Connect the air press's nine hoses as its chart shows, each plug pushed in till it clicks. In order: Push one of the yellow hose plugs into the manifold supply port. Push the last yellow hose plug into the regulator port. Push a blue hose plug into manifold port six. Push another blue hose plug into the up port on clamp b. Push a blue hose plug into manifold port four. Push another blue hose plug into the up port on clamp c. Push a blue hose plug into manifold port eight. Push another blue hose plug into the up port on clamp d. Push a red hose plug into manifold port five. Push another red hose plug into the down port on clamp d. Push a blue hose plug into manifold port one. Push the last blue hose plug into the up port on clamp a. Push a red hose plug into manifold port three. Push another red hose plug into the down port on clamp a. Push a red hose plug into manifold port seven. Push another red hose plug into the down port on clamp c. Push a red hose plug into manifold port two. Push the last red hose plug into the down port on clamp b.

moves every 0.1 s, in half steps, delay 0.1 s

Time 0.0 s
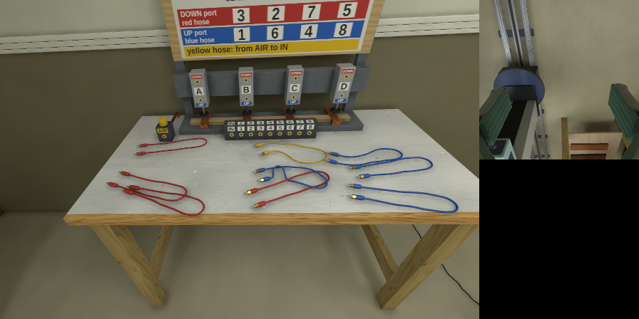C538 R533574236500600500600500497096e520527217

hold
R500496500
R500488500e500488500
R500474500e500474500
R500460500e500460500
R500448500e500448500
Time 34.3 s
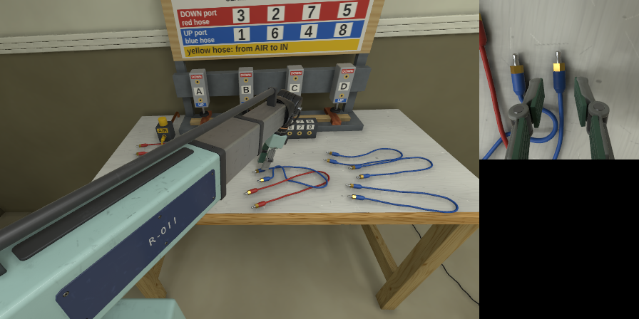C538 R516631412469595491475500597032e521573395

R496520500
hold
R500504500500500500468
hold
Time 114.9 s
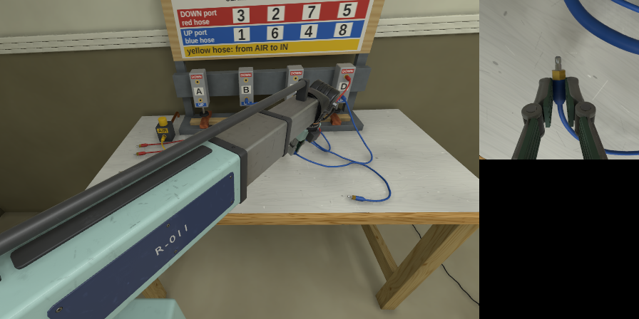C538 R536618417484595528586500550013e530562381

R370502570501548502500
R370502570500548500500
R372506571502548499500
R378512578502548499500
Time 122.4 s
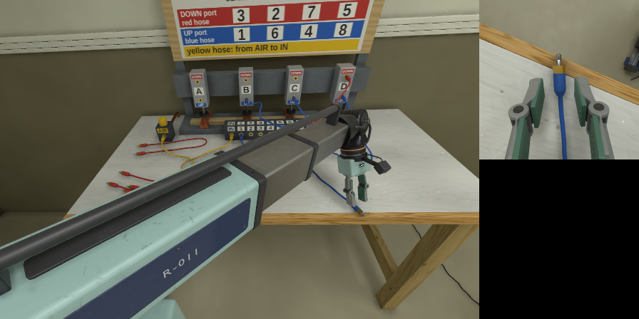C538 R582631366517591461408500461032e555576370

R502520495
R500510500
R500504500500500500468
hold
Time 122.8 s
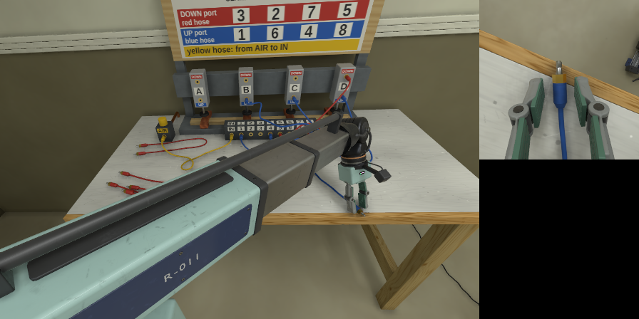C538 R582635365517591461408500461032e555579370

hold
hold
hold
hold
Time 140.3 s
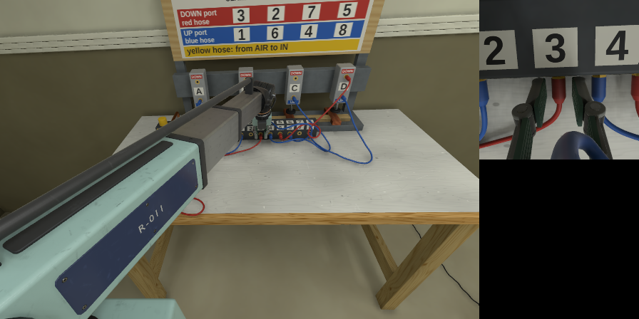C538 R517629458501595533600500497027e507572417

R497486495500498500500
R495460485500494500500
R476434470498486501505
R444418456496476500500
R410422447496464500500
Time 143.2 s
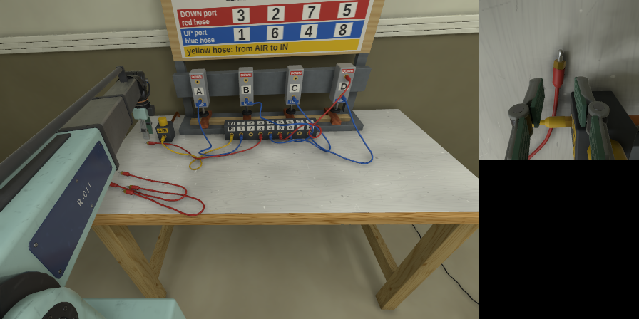C538 R396625464491600500501500600032e405566440

hold
R497520499500500500496
R497542499500498500500
R496552500
R496546500
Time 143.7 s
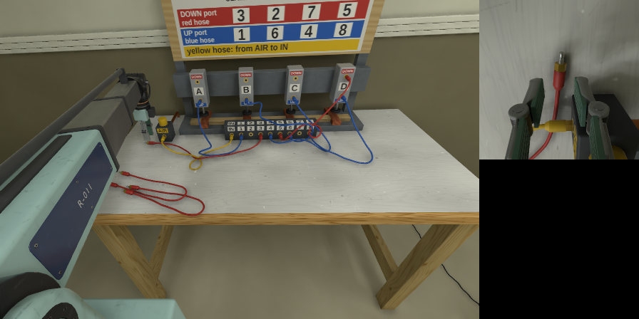C538 R395630464491600500500500600028e405571440

R497532499
R500520500
R500510500
R500504500500500500472
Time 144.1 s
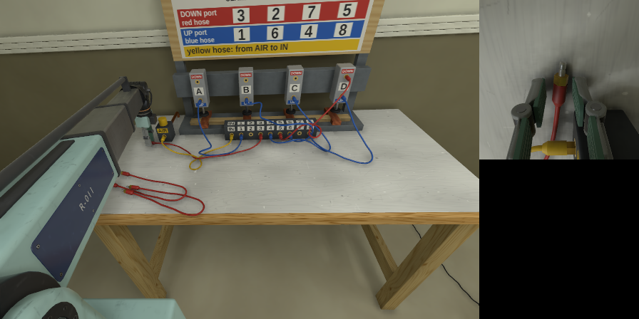C538 R395635464491600500500500600028e405575440

hold
hold
hold
hold
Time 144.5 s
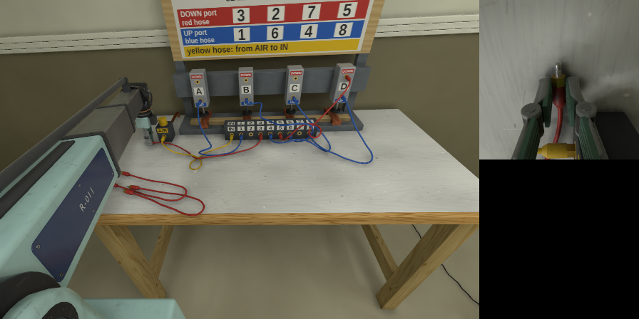C538 R395636464491600500500500600013e405575440

hold
R491494473
R479488441
R466482401502504499500
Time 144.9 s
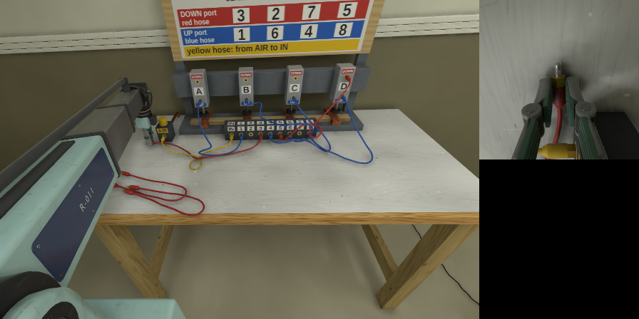C538 R394635461491600500500500600013e403575435

R462480376500512500500
R472474360500526500500
R488468356500538500500
R501464369500540500500
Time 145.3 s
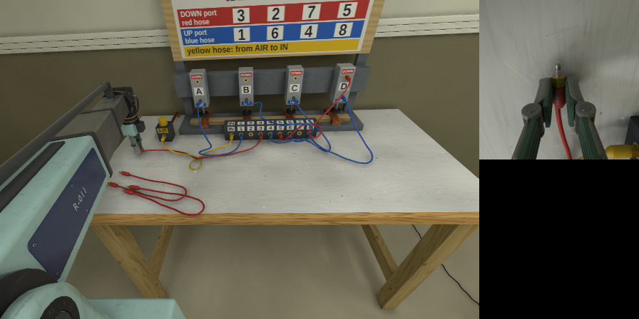C538 R388631439492600501510499599013e399570411

R509466394498534501500
R508478436498520501500
R503490471
hold
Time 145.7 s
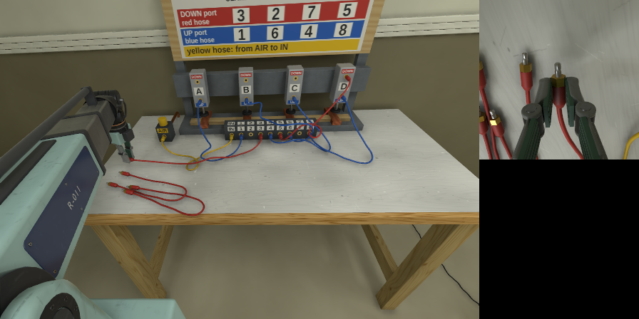C538 R389626422492600503529499596013e401566396

hold
hold
R519476497500506500500
R539448494500514500500
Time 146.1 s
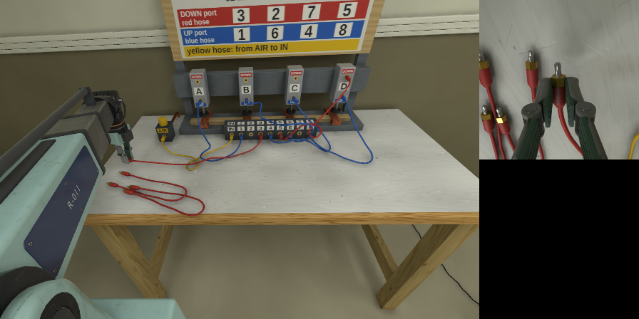C538 R389625421492600503529500596013e401565396

R563414488500530500500
R580394484500544500500
R589382486500554500500
R597380491500558500500
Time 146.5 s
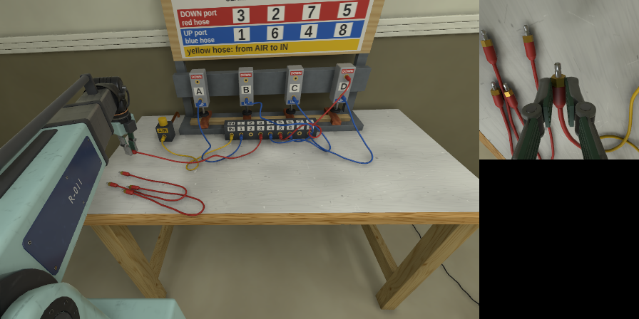C538 R401610419492600505548500588013e413550392

R602388511500558500500
R608400535500558500500
R611422565498560501500
R611440587497560499500
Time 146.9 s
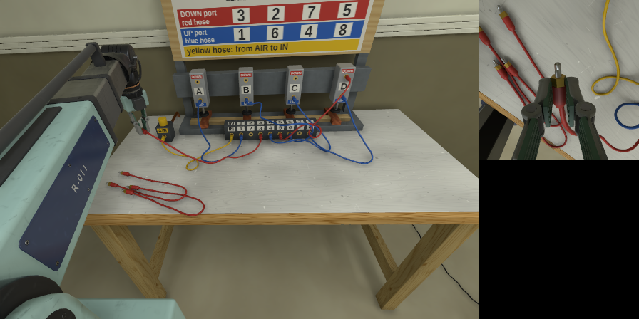C538 R419590422494600507576500565013e428534395

R611454603499560498500
R607460609499558498500
R602464617502558499500
R592468624502558499500
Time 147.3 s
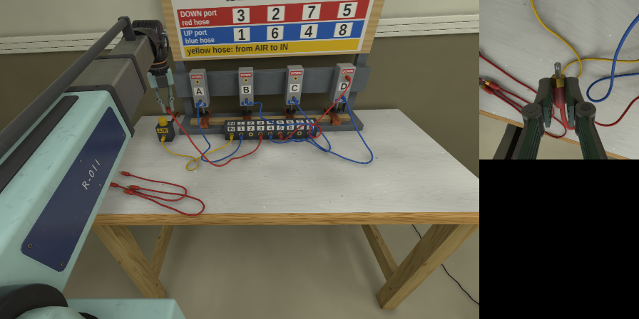C538 R439581441497600508594501533013e443527414

R572478634502554499500
R553486639500546500500
R533496627500530500500
R517500604500516500500
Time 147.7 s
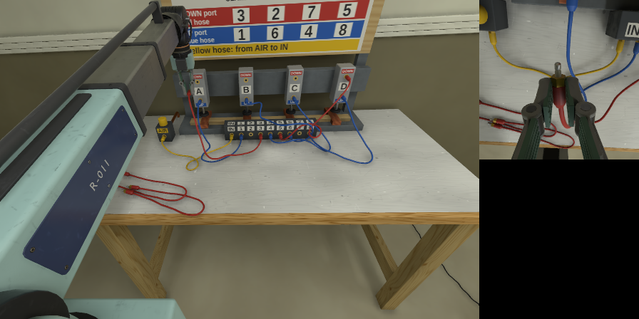C538 R452577465499600509600501501013e451524438

R505500563
hold
hold
hold
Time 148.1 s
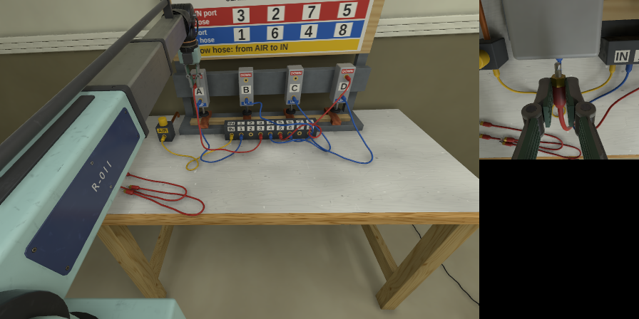C538 R453577476500600509600500497013e452524446

hold
R500500509
R502500517
R501500524499500498500
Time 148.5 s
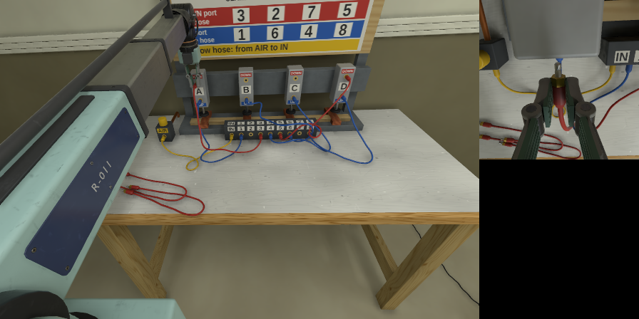C538 R453577476500600509600500497013e452524447

R501500524
R501500524
R501500524
R500500527
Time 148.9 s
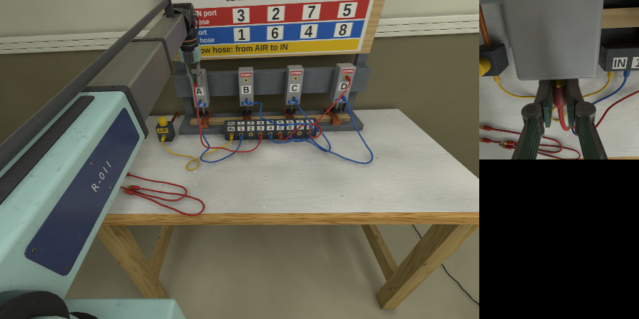C538 R453577480501600508600500497013e452524451

R501500529
hold
hold
R499500507
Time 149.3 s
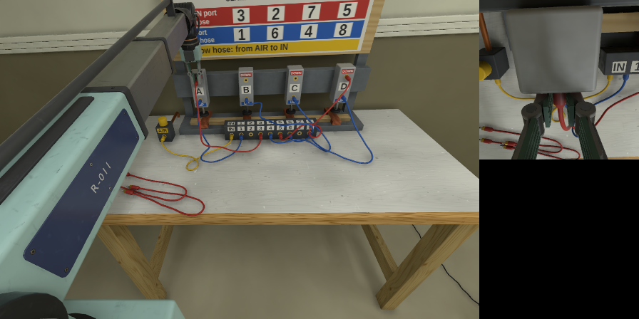C538 R453577482501600507600500497013e452524454

R500500500
R499500498
hold
hold
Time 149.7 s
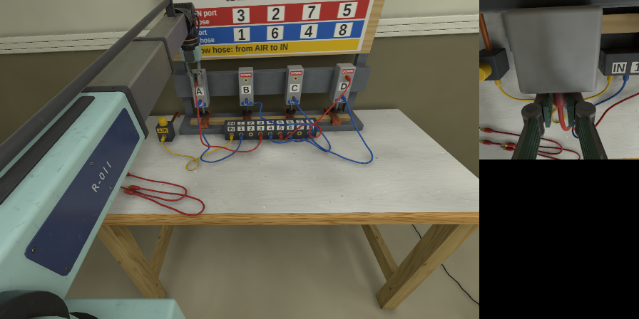C538 R453577482501600508600500497013e452524453

hold
R500500500500498500515
R500500500500498500514
hold
hold
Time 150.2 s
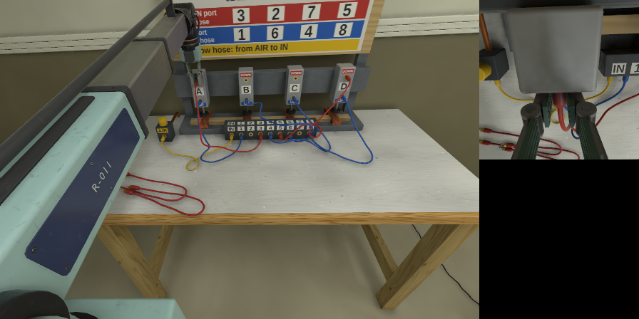C538 R453577482501600508600500498028e452524453

hold
hold
R499494498
R496470493503498501500
R490448480503492501505
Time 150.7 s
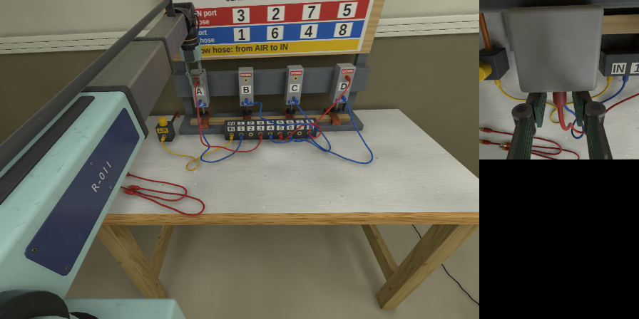C538 R453577482501600508600500498027e452524453

R464458447504480500500
R438488413504470500500
R418528391507460501500
R414552389510456502500
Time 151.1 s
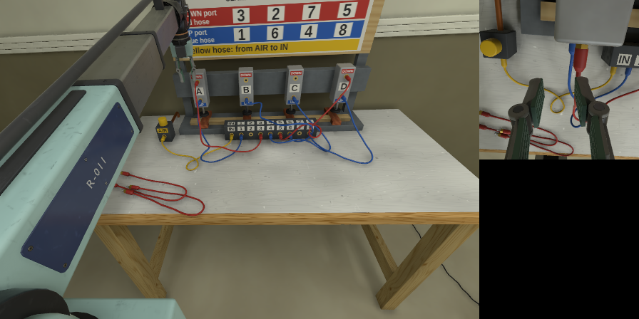C538 R446571472499599511599500511032e447518443

R414568389508454503500
R415572390508456503500
R414572389508456503500
R414572389509454504500
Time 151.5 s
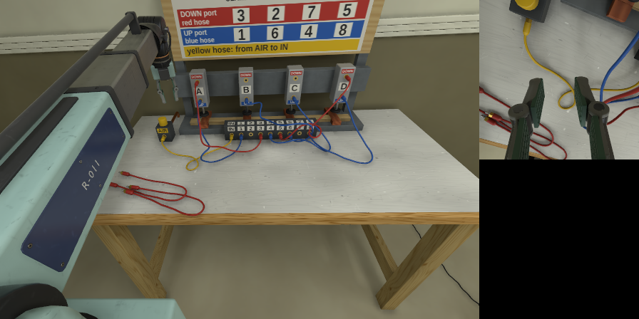C538 R430583451494599516592500538032e436529420

R413572390507454505500
R414572391505454506500
R415572390505454506500
R414570389505454506500
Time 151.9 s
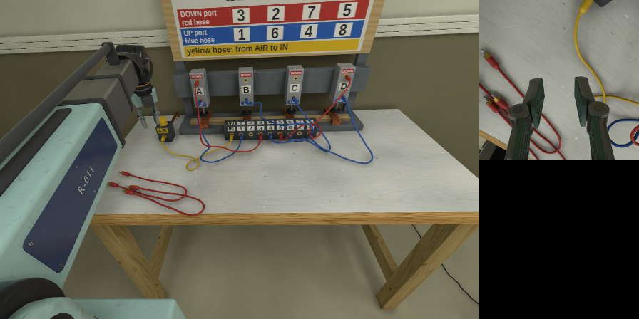C538 R414596431486597518577500563032e426541399

R414572387505454506500
R414572389505456506500
R414574391505456509500
R417576398505456509500
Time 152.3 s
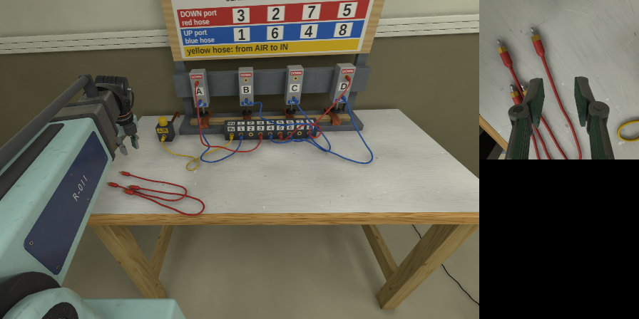C538 R396612408477596516553499585032e415556375

R429580422502462508500
R445576449501472506500
R468552476500484504500
R485524492
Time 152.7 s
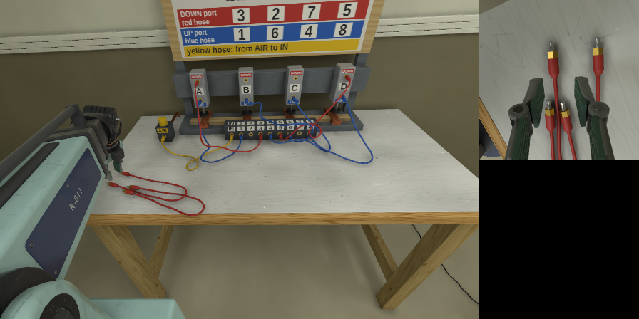C538 R386624398470595512537500593032e411565367

R496504497500498500500
R500500500
hold
R498504501
R493520504500498500500
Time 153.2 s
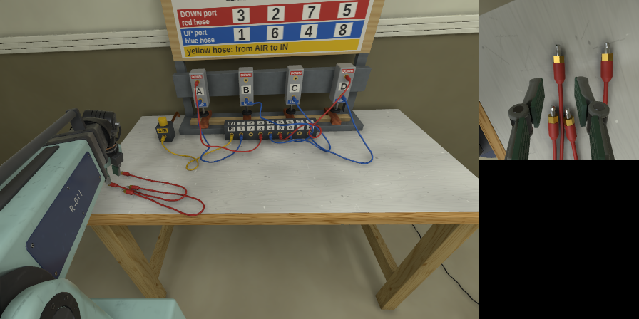C538 R385625397470595512535500594032e409568367

R485538505500496500500
R483544506
R488540506
R493530504
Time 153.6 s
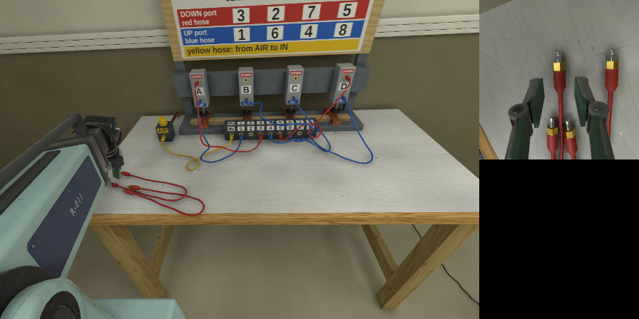C538 R383632398470595511534500594032e407574369

R498520501
R500510500
R500504500500500500468
hold
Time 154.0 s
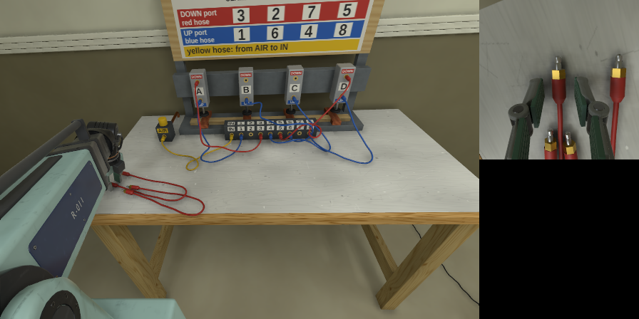C538 R382635398470595511533500594032e407576369

hold
hold
hold
hold
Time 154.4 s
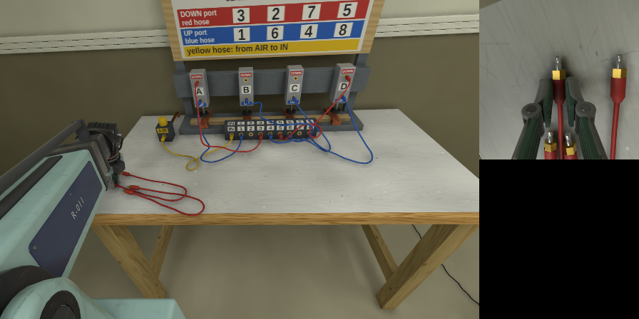C538 R382635398470595511533500594013e407576369

hold
hold
R502470499500502500500
R509438500500508500500
R538410496500516500500
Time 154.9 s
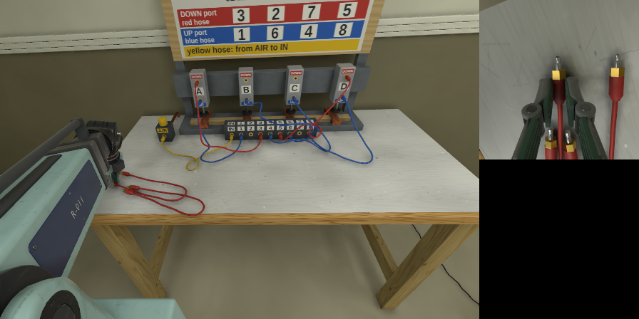C538 R383630398470595512535500594013e407572368

R573406494500524500500
R612428490500528500500
R635456488500532500500
R648482488500532500500
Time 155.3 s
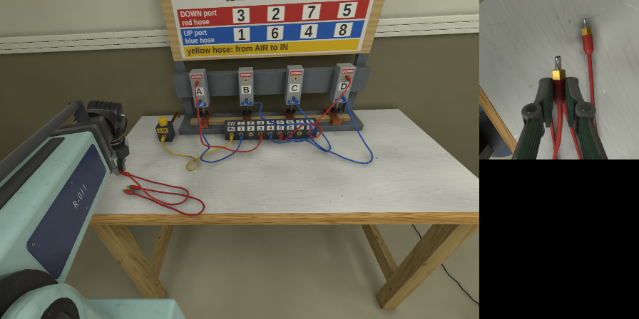C538 R400617397472595516550500587013e421561363

R655492487500534500500
R655496487499534498500
R655498487499534498500
R656500488499534498500
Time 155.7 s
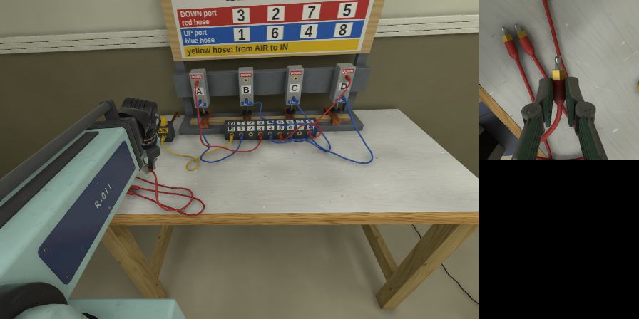C538 R428615395475594521567501574013e442559357

R657500488499534498500
R658500489501534497500
R656500490501534497500
R656502493501534497500
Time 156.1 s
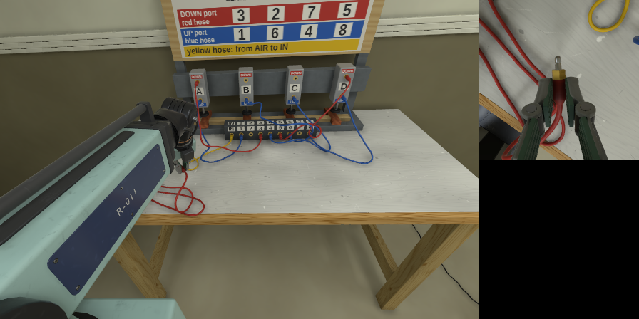C538 R456615393480594526581500559013e462559353

R656502495499534498500
R657502497499534498500
R657504497499534498500
R657504497499534498500
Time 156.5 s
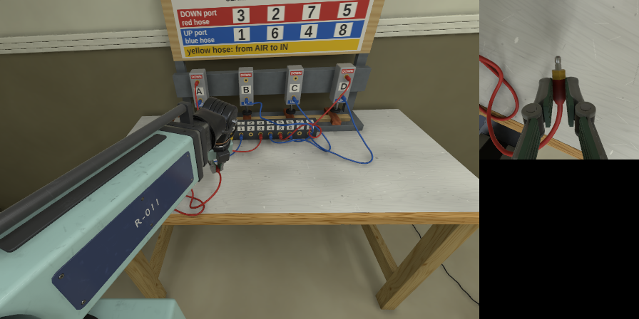C538 R484615392486594530591501541013e482560352

R657504497499534498500
R659504496499534498500
R657504497499532498500
R657504497499534498500
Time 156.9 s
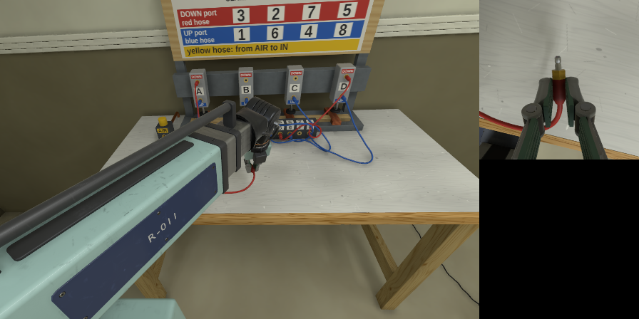C538 R509616391492595531597501523013e497560352

R657504499499532498500
R656508511499530498500
R649516528499526498500
R631530559499518498500
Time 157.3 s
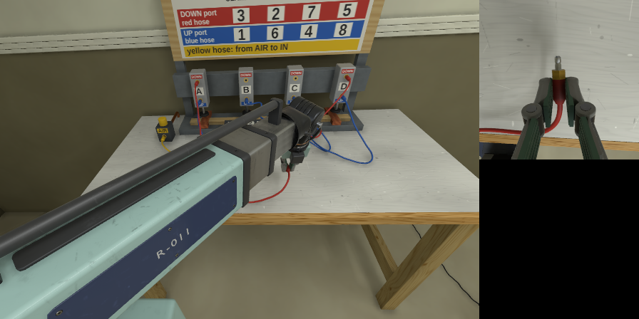C538 R537617391498595532600501504013e519561354

R609542586501510497500
R579548603
R552548606500502500500
R527538594500502500500
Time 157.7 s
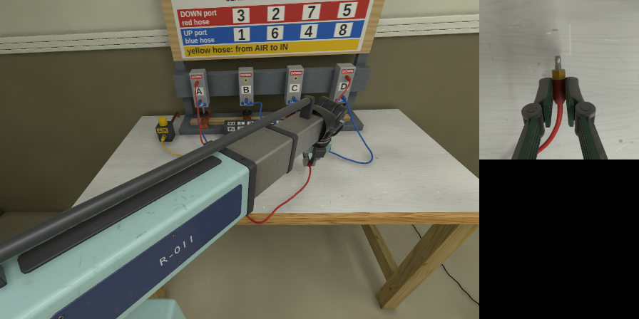C538 R556625407501595532600500498013e537567368

R511530580
R502522571
R501518569
R501514569
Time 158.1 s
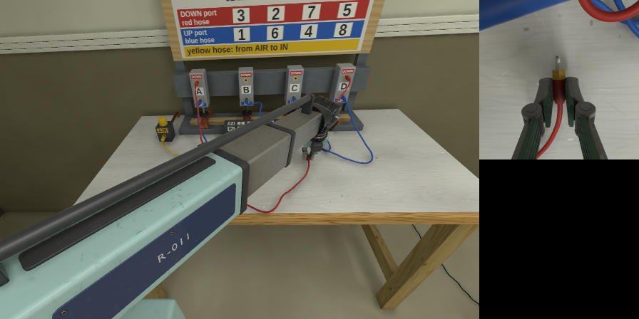C538 R558630422501595532600500497013e542572383

R502510571
R502504571
R502500571
R502496571
